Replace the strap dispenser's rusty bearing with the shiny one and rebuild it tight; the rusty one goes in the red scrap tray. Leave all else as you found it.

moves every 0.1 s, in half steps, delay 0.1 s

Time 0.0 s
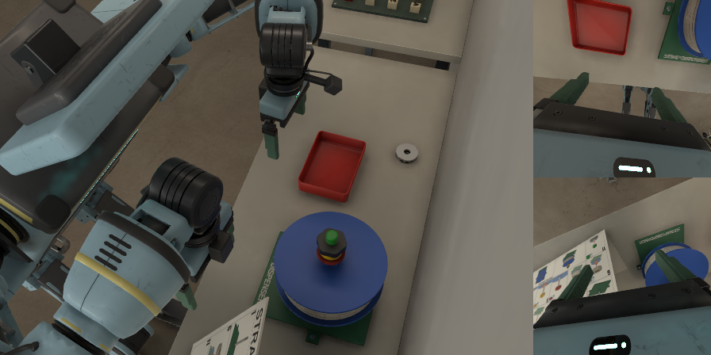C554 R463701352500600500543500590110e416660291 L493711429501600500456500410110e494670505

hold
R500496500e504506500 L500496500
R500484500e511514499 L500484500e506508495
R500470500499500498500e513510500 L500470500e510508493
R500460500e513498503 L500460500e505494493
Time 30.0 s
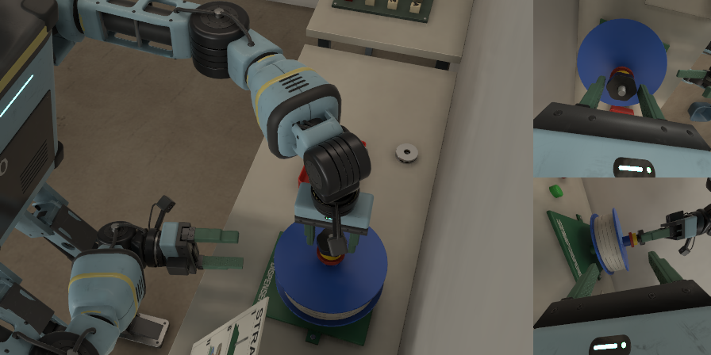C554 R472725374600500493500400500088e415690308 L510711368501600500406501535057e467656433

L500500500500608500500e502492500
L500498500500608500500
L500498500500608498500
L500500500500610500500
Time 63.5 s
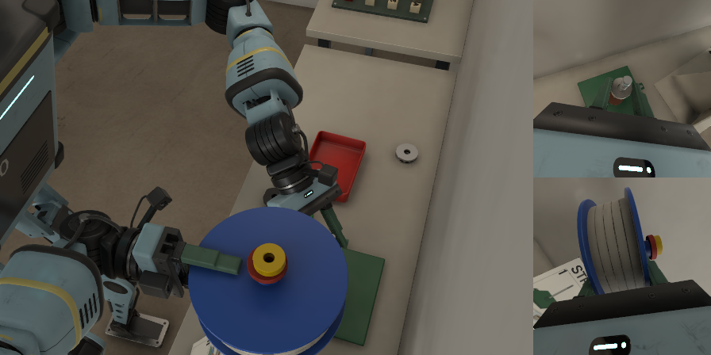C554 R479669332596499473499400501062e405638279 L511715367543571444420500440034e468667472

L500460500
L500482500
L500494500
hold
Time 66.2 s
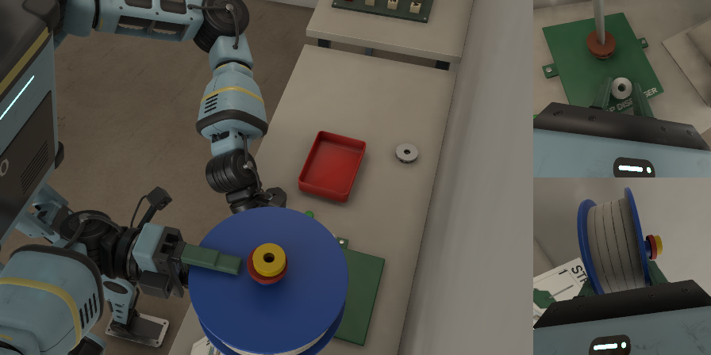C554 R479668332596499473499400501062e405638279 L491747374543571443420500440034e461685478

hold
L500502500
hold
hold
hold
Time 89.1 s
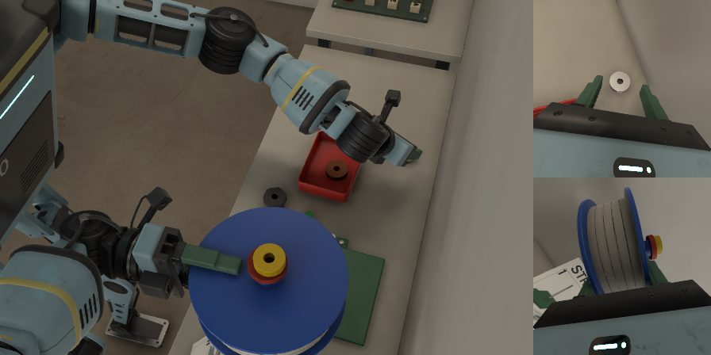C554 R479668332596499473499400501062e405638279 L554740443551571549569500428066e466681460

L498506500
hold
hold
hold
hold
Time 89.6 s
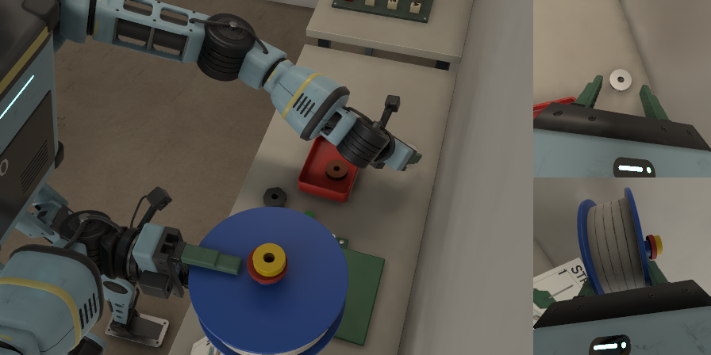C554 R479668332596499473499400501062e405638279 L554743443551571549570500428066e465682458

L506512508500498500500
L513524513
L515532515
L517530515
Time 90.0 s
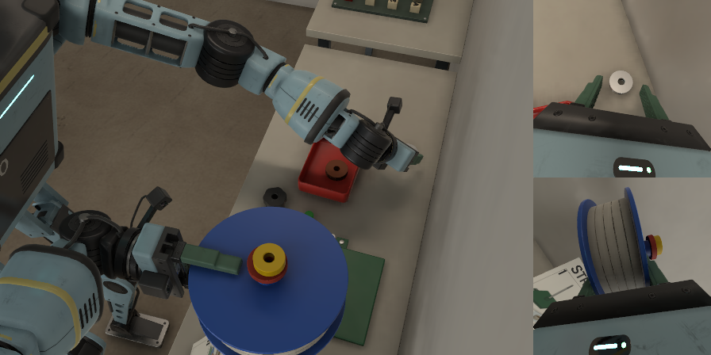C554 R479668332596499473499400501062e405638279 L556746445550571550570500429066e465683454

L515526513
L510518510
L504508506
hold
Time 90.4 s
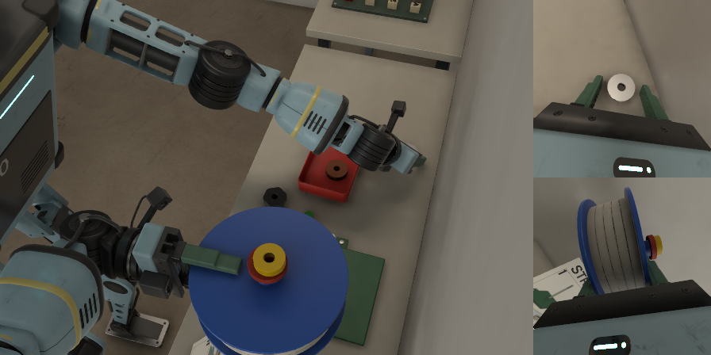C554 R479668332596499473499400501062e405638279 L559752447550571550570500429066e463684442

hold
L500500502500500498460
L500500500500500498460
L498500500500500500460
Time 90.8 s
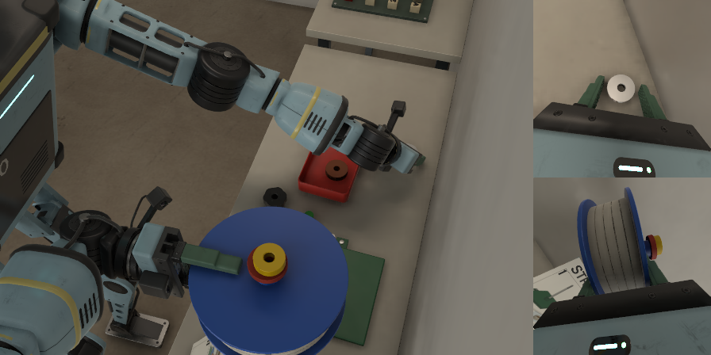C554 R479668332596499473499400501062e405638279 L559752448551571550570500429053e463684441

L500500500500500500460
L500500500500500500490
L498500500500500500490
L500498500500500500490
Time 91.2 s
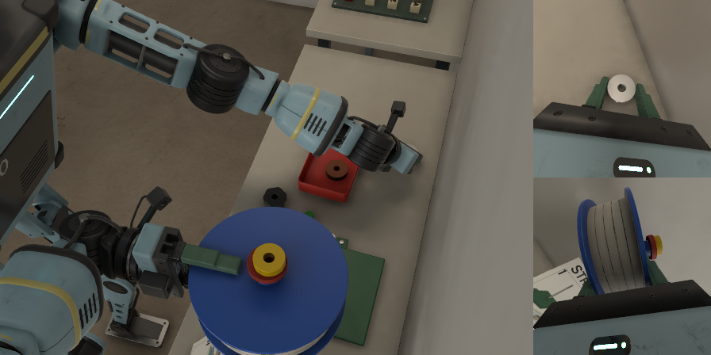C554 R479668332596499473499400501062e405638279 L559752447550571550570500429047e462684439

hold
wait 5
L500498502
hold
hold
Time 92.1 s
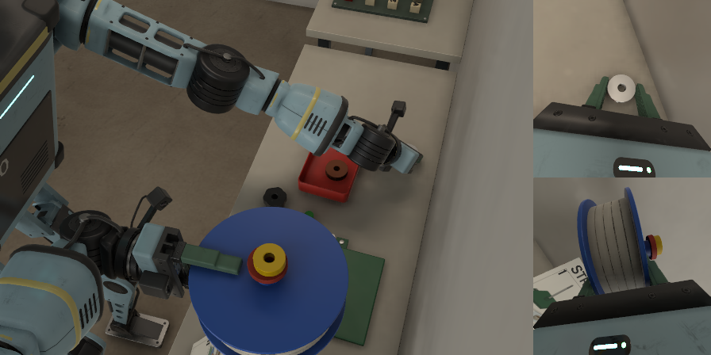C554 R479668332596499473499400501062e405638279 L559752448550571550570500429047e462684439

hold
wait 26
L500486500e510498542
L500472500e515492567
L496462498500502500500
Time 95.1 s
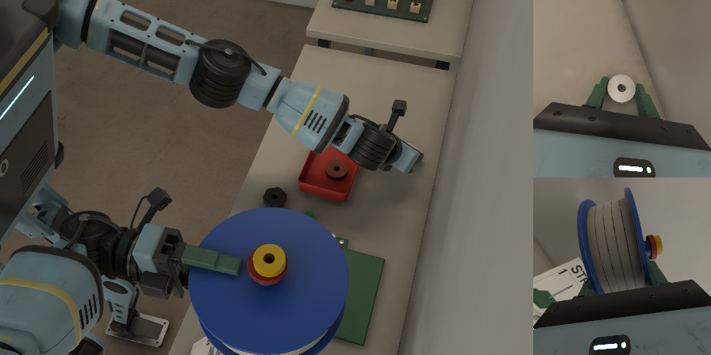C554 R479669332596499473499400501062e405638279 L559750448551571550570500429047e463684442

L491452488500508500500
L489442482500510500500
L485440473500516500500
L476444457500526500500
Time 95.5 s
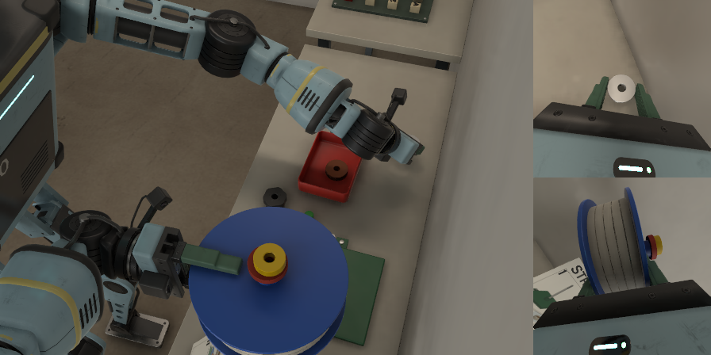C554 R479668332596499473499400501062e405638279 L558739445554571547566500425047e466680458

L470450445500532500500
L465454439500536500500e500478548
L465456435500538502500e500476540
L465456435500538502500e499478532
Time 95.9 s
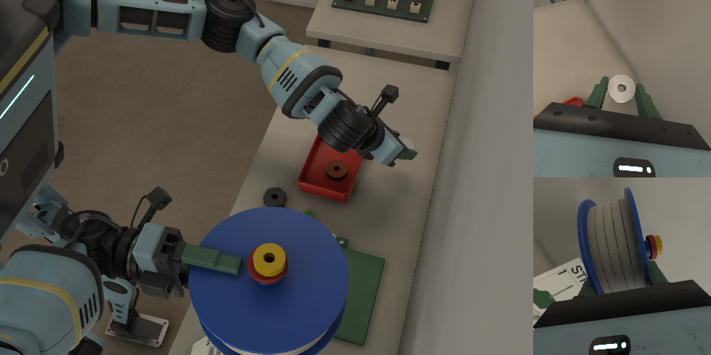C554 R479668332596499473499400501062e405638279 L551729433563570532545500411047e466676471

L463456436500538500500e499482526
L463454436500536500500e501482522
L463456436500536500500e501482518
L463458438500538500500e501482514
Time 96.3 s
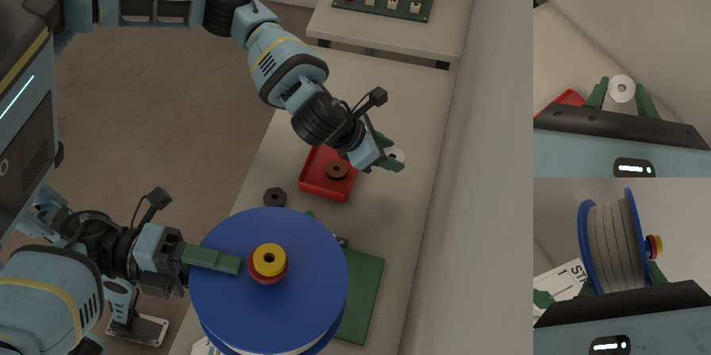C554 R479669332596499473500400501062e405638279 L543720419569571514519500402047e466672477

L465452435498538500500e501480512
L461458436500536500500e502482506
L461458438500536500500
L463456438500536500500
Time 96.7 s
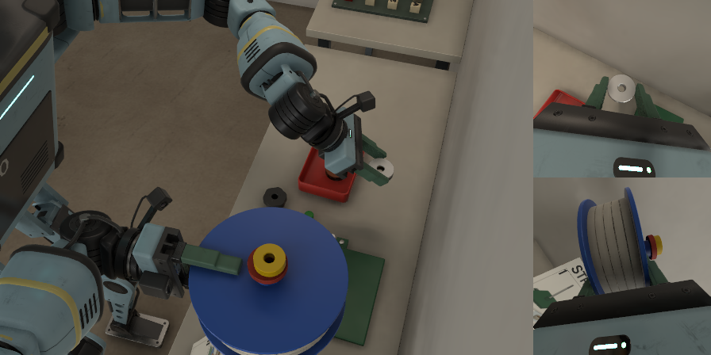C554 R479669332596499473500400501062e405638279 L535711405571570494491501400047e466668479

L461458438498538500500
L461456436498538500500
L461462440500536500500e506478494
L459468440500536500500
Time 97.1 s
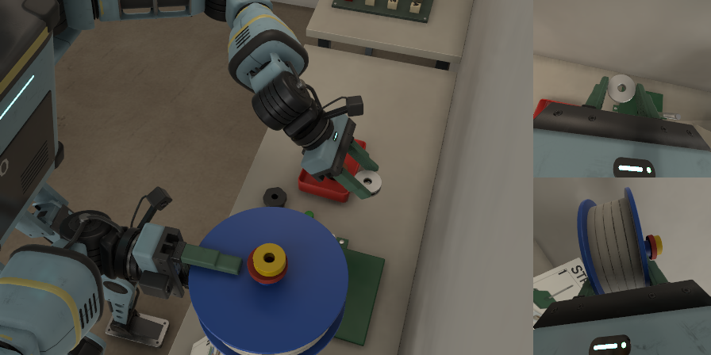C554 R479668332596499473499400501062e405638279 L527702391566571474464500407047e467665479

L461476442500538500500
L461482444500538500500
L464492446500536500500
L464496448498536500500
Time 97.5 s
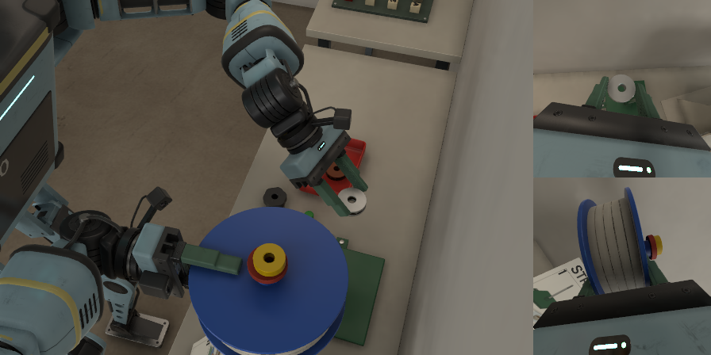C554 R479668332596499473499400501062e405638279 L518697377555571456437501422047e468662476

L466500453498534500500e503496488
L470502459500530500500
L479508471500522500500
L487516485500512500500
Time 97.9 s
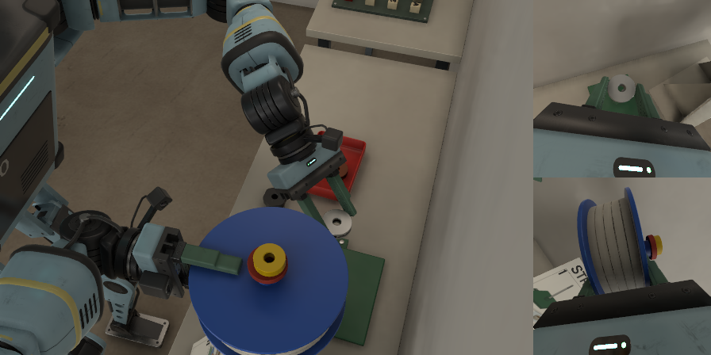C554 R479668332596499473499400501062e405638279 L512698368544571445421501438047e469662474

L494518496
hold
hold
hold
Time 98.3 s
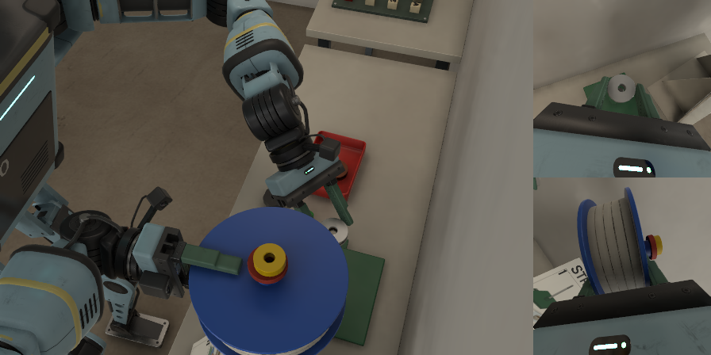C554 R479668332596499473499400501062e405638279 L511701367543571444420501440047e469663473

hold
L500500500
L500506500
L498512500
L498512500
L498512500
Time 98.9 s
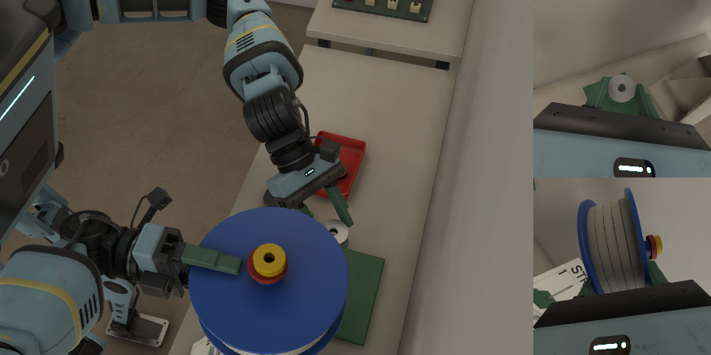C554 R479668332596499473499400501062e405638279 L511702367543571444420501439047e469664473

hold
hold
hold
hold
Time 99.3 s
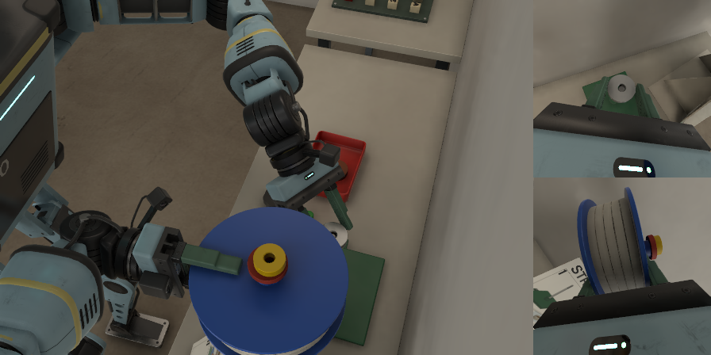C554 R479669332596499473499400501062e405638279 L511704367543571444420501440047e468665473

L500514500
L500534500
L500560500
L500580500e492536496
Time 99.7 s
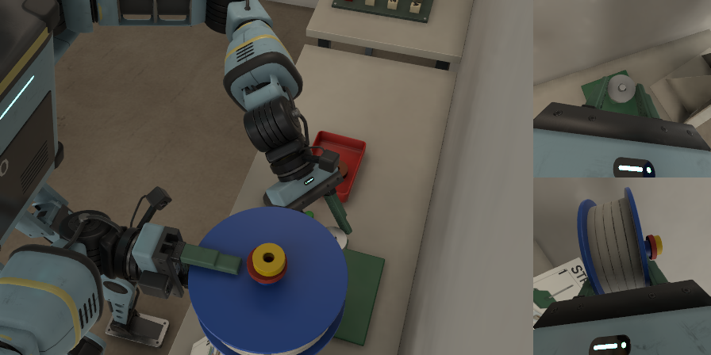C554 R479668332596499473499400501062e405638279 L511711367543571444420501440047e468669473

L500592500e490540494
L500592500e488544493
L498592502e488546491
L498586502
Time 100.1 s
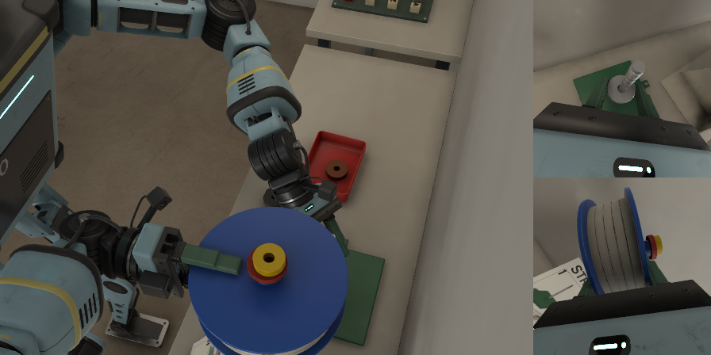C554 R479669332596499473499400501062e405638279 L512731367543571444420500440046e465678471

L498568502
L498544502
L498528502
L498522502
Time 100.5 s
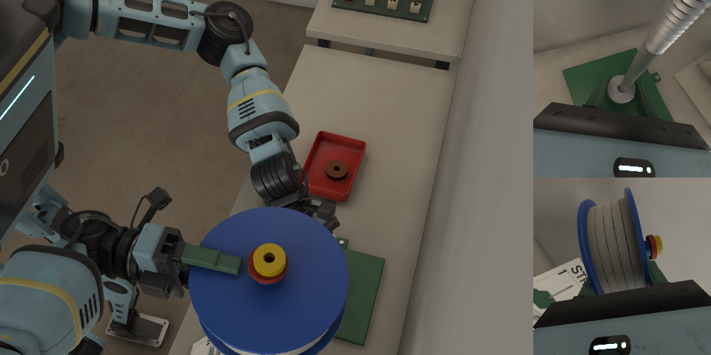C554 R479668332596499473499400501062e405638279 L511743367543571444420500440046e463684469

hold
L498502502
hold
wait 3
L498500500500500502520
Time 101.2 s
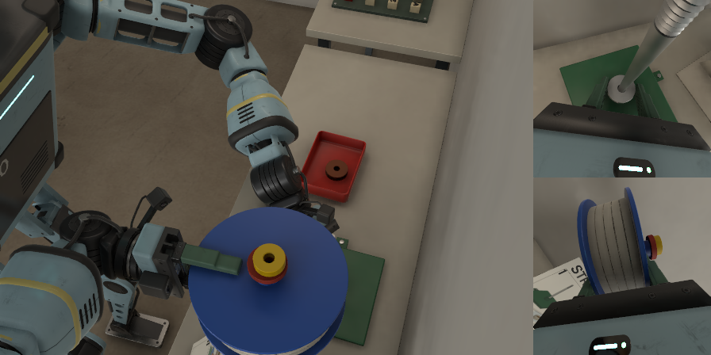C554 R479669332596499473499400501062e405638279 L511744367543570444420500439046e463685469

hold
L500498500
hold
L498496502
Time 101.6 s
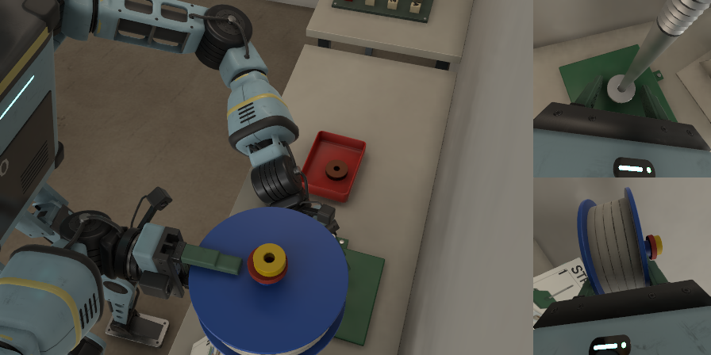C554 R479669332596499473499400501062e405638279 L511744367543571444420500439066e463685469

L496488504
L492478508
L481472515
L467472519
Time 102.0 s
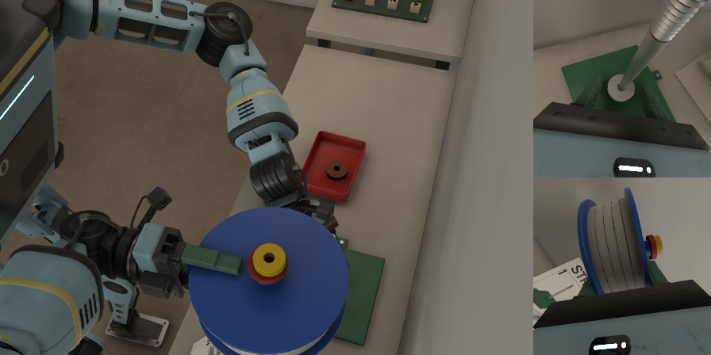C554 R479668332596499473499400501062e405638279 L511742368543571444420500439066e463684470

L447484526e492498540
L431498529e486506543
L425508529
L427508527
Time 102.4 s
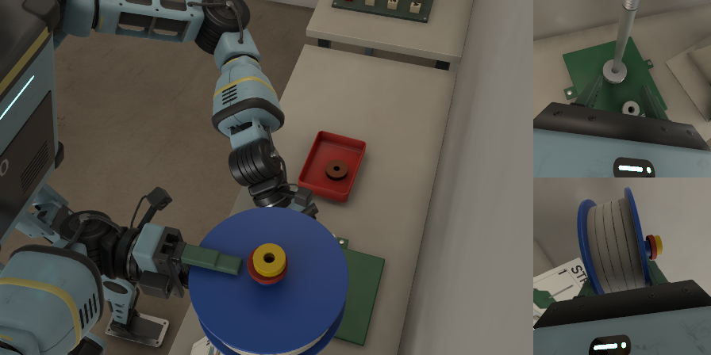C554 R479668332596499473499400501062e405638279 L500739373543571444420500439066e461684479

L445506522
L467502514
L484502505
hold
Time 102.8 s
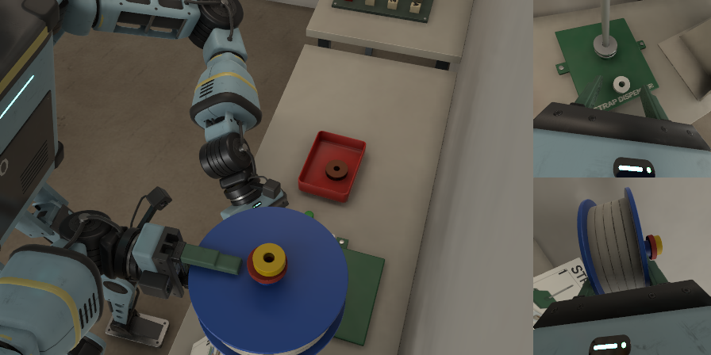C554 R479668332596499473499400501062e405638279 L488740378543571444420500439066e458687485

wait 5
L498500500
hold
hold
hold
L500502500
L502512498
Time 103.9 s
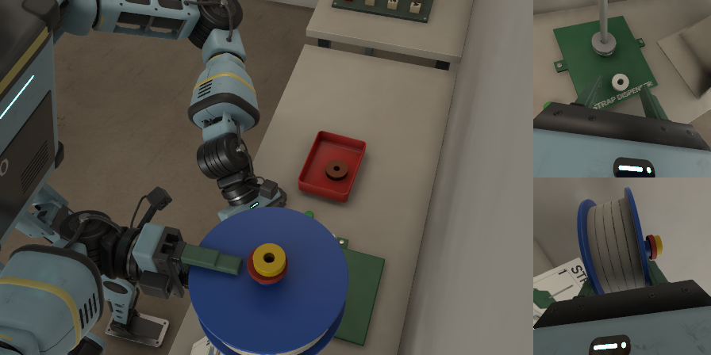C554 R479668332596499473499400501062e405638279 L488741378543571444420500439066e457688485

L506524492
L509530488
L509530486
L509526488
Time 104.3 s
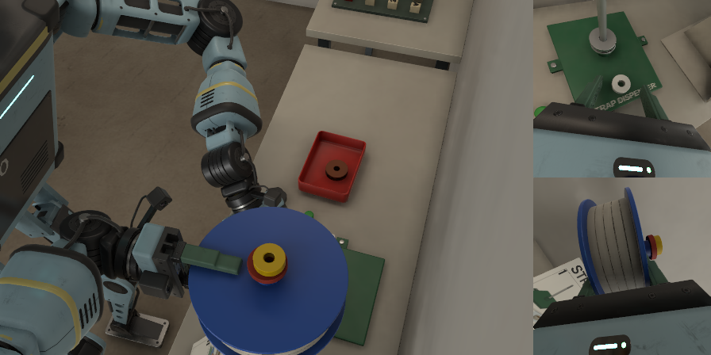C554 R479668332596499473499400501062e405638279 L489746376543571444420500439066e457690483

L508518490e503504486
L504508494
hold
hold
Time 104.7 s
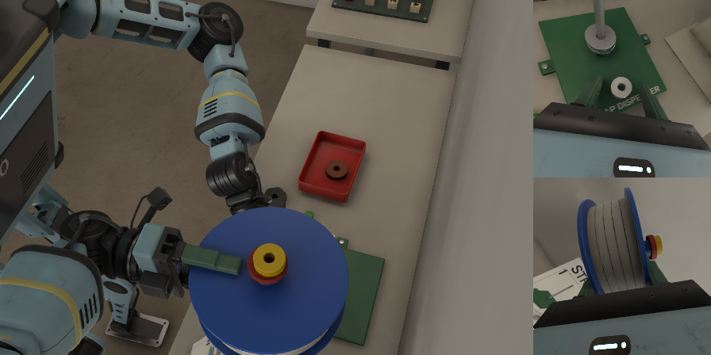C554 R479668332596499473499400501062e405638279 L491749374543571444420500439066e457692479

L498500502500500500460
L500500502500500500460
L500500500500500500460
L500500500500500500460
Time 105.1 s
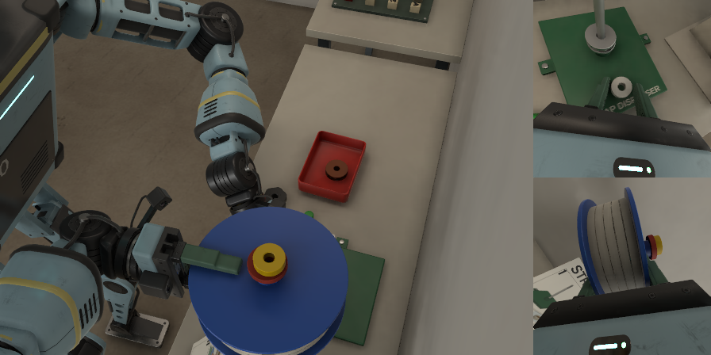C554 R479668332596499473499400501062e405638279 L491749374543571444420500439034e457692480

L500500500500500500490
L500500500500500500490
L500500500500500500490
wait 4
L498498500
L498486500
L500466500
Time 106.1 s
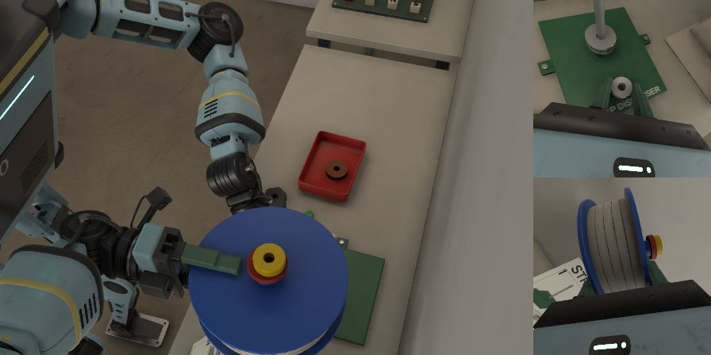C554 R479668332596499473499400501062e405638279 L491749374542571444420500440034e457692479

L500438500
L502414500
L504402500e522446507
L504398498e522442505
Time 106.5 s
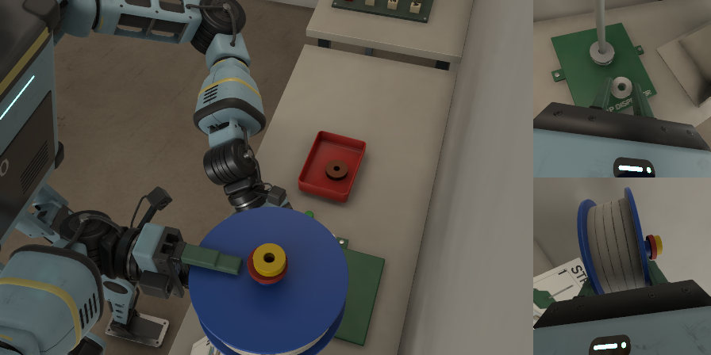C554 R479668332596499473499400501062e405638279 L491737374543571444420500439034e459686481

L506396498e520444503
L506398498e518448501
L514402495e516448495
L526406491e516450489
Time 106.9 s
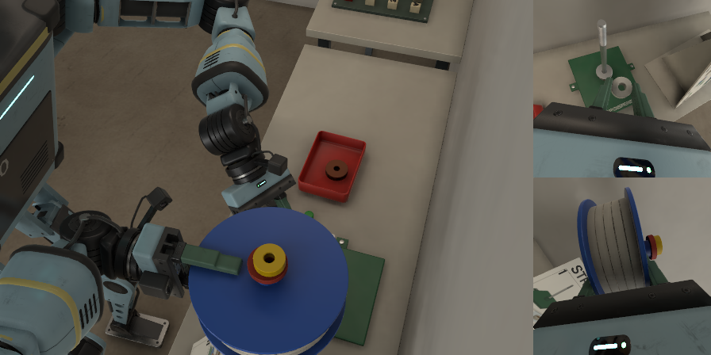C554 R479669332596499473500400501062e405638279 L492715374542571444420500439034e464674482

L547426484e515458481
L563450479e515470471
L567472477e511482469
L559494481500500498500e507494472
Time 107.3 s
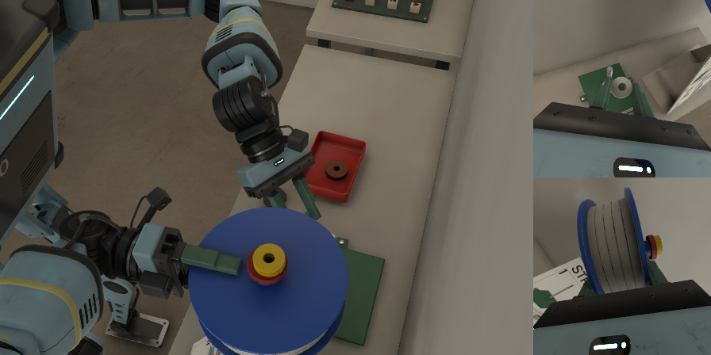C554 R479669332596499473500400501062e405638279 L502699370542571444420500440034e467665478

L540510488
L518520495
L506514500
L500504500
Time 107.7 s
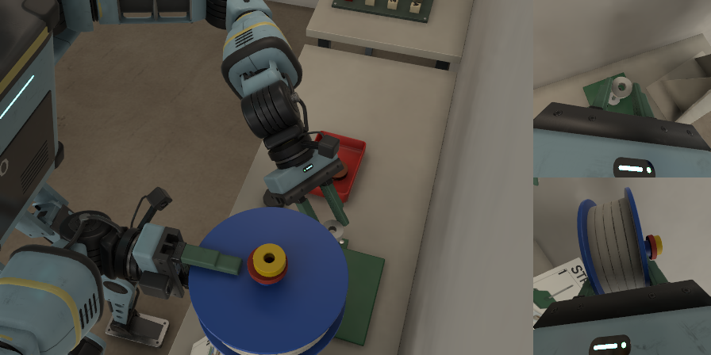C554 R479669332596499473499400501062e405638279 L511701367543571444420500440034e468666473

hold
hold
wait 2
L498506502
L498512504
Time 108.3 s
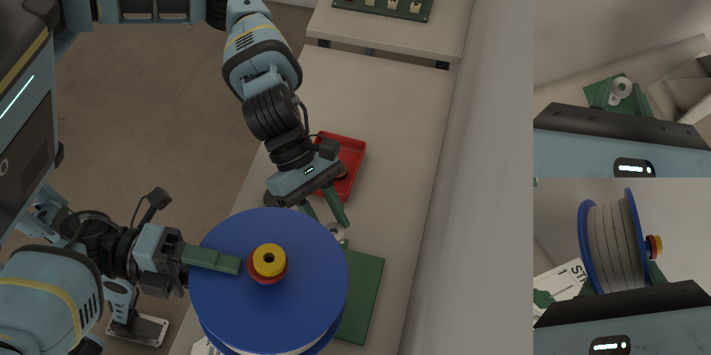C554 R479668332596499473499400501062e405638279 L511701367543571444420500440034e468666473

L498514502
L498512500
L498508500
hold
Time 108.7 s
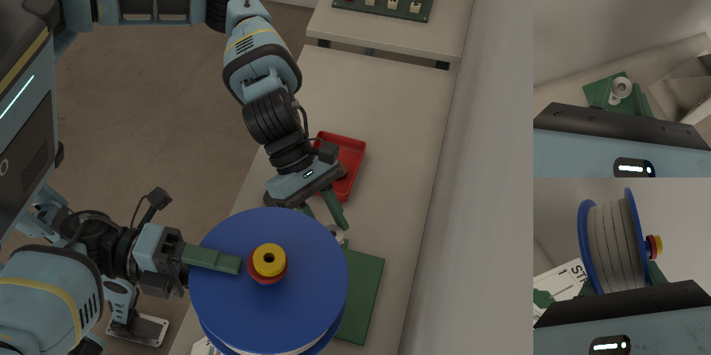C554 R479668332596499473499400501062e405638279 L511704368543571444420500440034e468667473

hold
hold
L500512502
L500530502
L498556500
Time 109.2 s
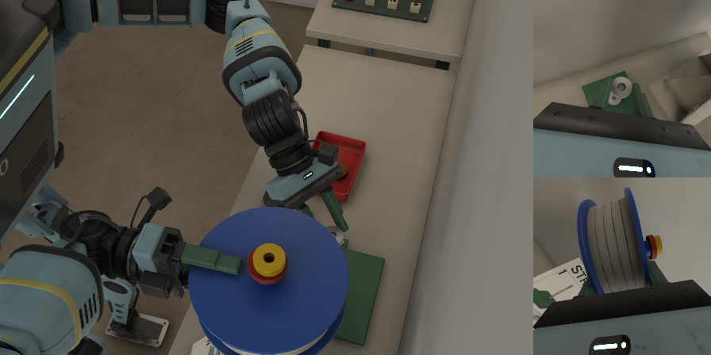C554 R479668332596499473499400501062e405638279 L511705368543571444420500440034e468668474

L498574500
L498586500e492538496
L498588500e490536494
L498584502
